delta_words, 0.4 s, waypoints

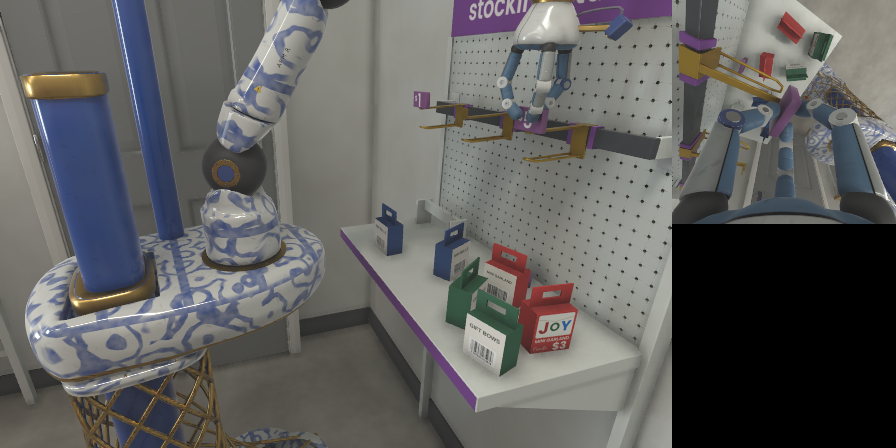R 303 81 650, -3 100 1, -97 -2 -26, 20, tips 0 -13 147, 16 12 146, -16 13 146. Base. Camera 461, -1 38 93, 100 2 0

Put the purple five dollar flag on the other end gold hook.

R right 0 open 18t500488499i509505500m493504500 B500500500
